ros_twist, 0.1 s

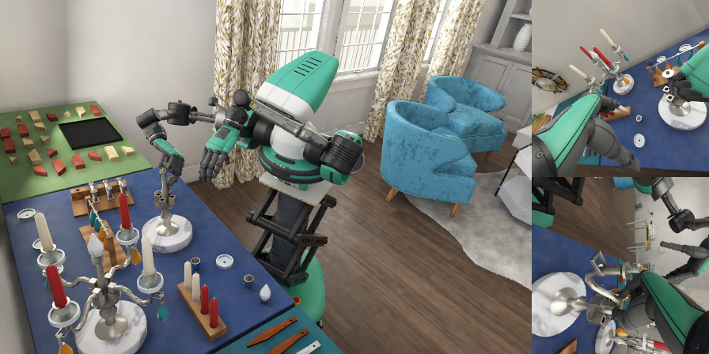R 523 -211 213, 58 27 -77, -40 92 2, 3, tips 15 34 124, 16 58 125, 7 45 63, -10 43 55, -22 42 50. L 481 -49 307, 0 0 -100, -100 0 0, 96, tips 15 12 123, 21 -106 124, 4 -106 125, -13 -107 122, -28 -104 102. Base. Camera 1237 570 891, -74 -43 -52, -55 83 9

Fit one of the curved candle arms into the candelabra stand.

right_twist: {linear: {x: -0.001, y: 0.002, z: -0.013}, angular: {x: 0.00, y: 0.00, z: 0.00}}
right_gripper: {position: 0.000}
right_thumb: {thumb_x: 0.000, thumb_y: 0.000, thumb_z: 0.000}
right_index: {index_x: 0.000, index_y: 0.000, index_z: 0.000}
right_middle: {middle_x: 0.000, middle_y: 0.000, middle_z: 0.000}
right_ring: {ring_x: 0.000, ring_y: 0.000, ring_z: 0.000}
right_little: {little_x: 0.000, little_y: 0.000, little_z: 0.000}
left_twist: {linear: {x: 0.000, y: 0.000, z: 0.000}, angular: {x: 0.00, y: 0.00, z: 0.00}}
left_gripper: {position: 0.096}
left_thumb: {thumb_x: 0.000, thumb_y: 0.000, thumb_z: 0.000}
left_index: {index_x: 0.000, index_y: 0.000, index_z: 0.000}
left_middle: {middle_x: 0.000, middle_y: 0.000, middle_z: 0.000}
left_ring: {ring_x: 0.000, ring_y: 0.000, ring_z: 0.000}
left_little: {little_x: 0.000, little_y: 0.000, little_z: 0.000}
cmd_vel: {linear: {x: 0.000, y: 0.000}, angular: {z: 0.00}}
